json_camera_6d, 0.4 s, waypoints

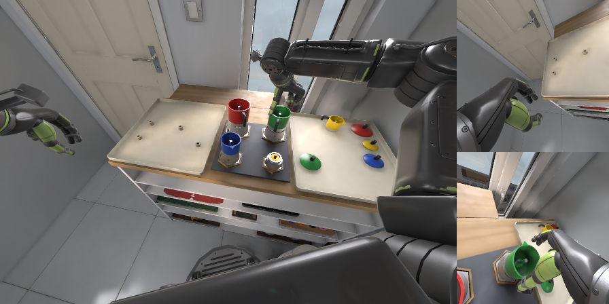R 204 -169 581, 1 64 77, 85 -41 33, 94, tips 15 -8 124, 24 101 126, 6 102 125, -10 40 63, -22 40 58. L -413 -19 400, 1 63 78, 36 72 -59, 31, tips 16 -24 124, 23 -69 125, 6 -70 125, -10 -40 66, -21 -39 59. Base. Camera 501, 0 -64 -77
{"right": {"position": [0.204, -0.169, 0.581], "rotation": [-0.529, -0.647, 0.549, 0.849, -0.410, 0.334], "gripper": 0.094, "thumb": [0.015, -0.008, 0.124], "index": [0.024, 0.101, 0.126], "middle": [0.006, 0.102, 0.125], "ring": [-0.010, 0.040, 0.063], "little": [-0.022, 0.040, 0.058]}, "left": {"position": [-0.413, -0.019, 0.400], "rotation": [0.931, -0.290, 0.221, 0.365, 0.722, -0.588], "gripper": 0.031, "thumb": [0.016, -0.024, 0.124], "index": [0.023, -0.069, 0.125], "middle": [0.006, -0.070, 0.125], "ring": [-0.010, -0.040, 0.066], "little": [-0.021, -0.039, 0.059]}, "base": [0.000, 0.000, 0.000]}

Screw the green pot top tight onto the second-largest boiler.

{"right": {"position": [0.205, -0.170, 0.582], "rotation": [-0.973, -0.176, 0.148, 0.230, -0.746, 0.624], "gripper": 0.094, "thumb": [0.015, -0.008, 0.125], "index": [0.024, 0.101, 0.125], "middle": [0.006, 0.102, 0.125], "ring": [-0.010, 0.040, 0.066], "little": [-0.021, 0.040, 0.059]}, "left": {"position": [-0.413, -0.019, 0.400], "rotation": [0.931, -0.290, 0.222, 0.365, 0.723, -0.587], "gripper": 0.030, "thumb": [0.015, -0.024, 0.124], "index": [0.023, -0.069, 0.125], "middle": [0.006, -0.070, 0.125], "ring": [-0.010, -0.040, 0.065], "little": [-0.021, -0.039, 0.059]}, "base": [0.000, 0.000, 0.000]}
